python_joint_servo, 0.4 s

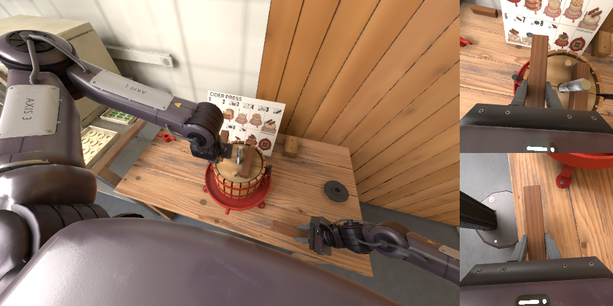R joints 72 76 -123 119 -29 -3 -147, 291 -210 793, 3 46 -89, 100 -6 0, 31. L joints 108 41 -116 132 -74 -32 6, 448 158 994, 54 6 -84, 12 -99 0, 31. Torso joints 771. Base. Camera 124 20 1472, 56 17 -81, 29 -96 0
right.servo_j([1.258, 1.328, -2.143, 2.073, -0.504, -0.049, -2.569])
right.gripper.move(0.031)
left.servo_j([1.892, 0.724, -2.024, 2.308, -1.287, -0.557, 0.099])
left.gripper.move(0.031)
torso.move(0.771)
base.move(0.000, 0.000, 0.000)

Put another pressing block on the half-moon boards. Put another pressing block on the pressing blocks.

right.servo_j([1.260, 1.331, -2.142, 2.075, -0.507, -0.048, -2.569])
right.gripper.move(0.000)
left.servo_j([1.829, 0.607, -2.057, 2.297, -1.226, -0.636, 0.088])
left.gripper.move(0.000)
